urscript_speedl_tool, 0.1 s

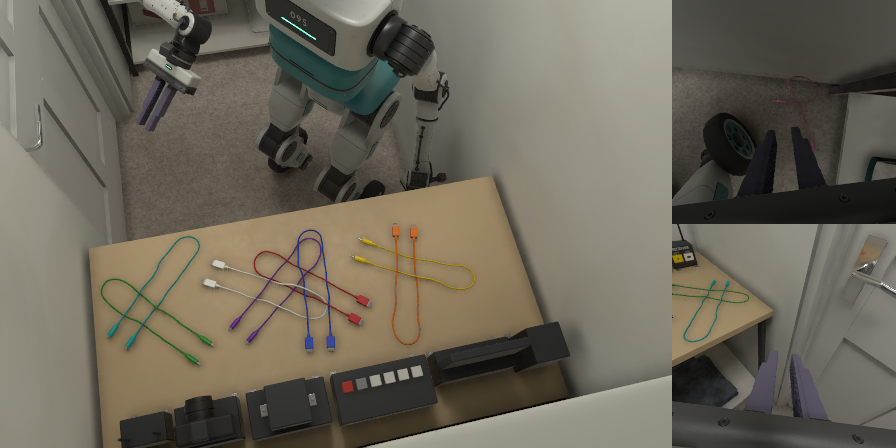R -394 1278 770, -49 57 -66, -80 0 60, 18. L 371 1877 825, 11 99 6, 45 0 -89, 21. Base. Camera 2255, 5 93 37, 100 -5 0

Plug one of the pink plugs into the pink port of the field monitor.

speedl(in_tool([0.000, 0.000, 0.000, 0.00, 0.00, 0.00]), a=5) # right
rq_move(220) # right
speedl(in_tool([0.000, 0.000, 0.000, 0.00, 0.00, 0.00]), a=5) # left
rq_move(213) # left
set_base([0.000, 0.000, 0.17])
